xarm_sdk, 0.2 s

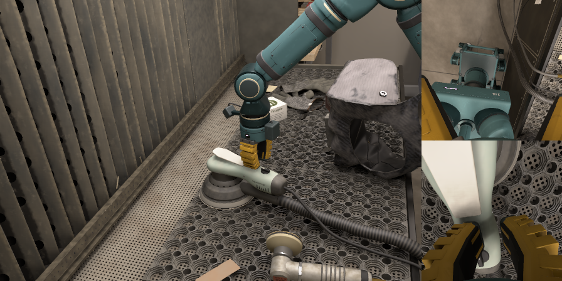R 115 -641 133, 0 0 -100, -95 31 0, 20. L 462 -53 386, 0 0 -100, 0 -100 0, 87. Camera 934 -398 659, -81 -35 -48, -34 93 -11
right.set_servo_cartesian([114.7, -640.7, 132.7, -179.8, 0.2, -108.2])
right.set_gripper_position(193)
left.set_servo_cartesian([461.7, -53.4, 385.5, 180.0, 0.0, 0.0])
left.set_gripper_position(848)

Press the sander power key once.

right.set_servo_cartesian([115.3, -640.6, 128.1, -179.8, 0.1, -108.1])
right.set_gripper_position(175)
left.set_servo_cartesian([461.8, -53.4, 385.5, 180.0, 0.0, 0.0])
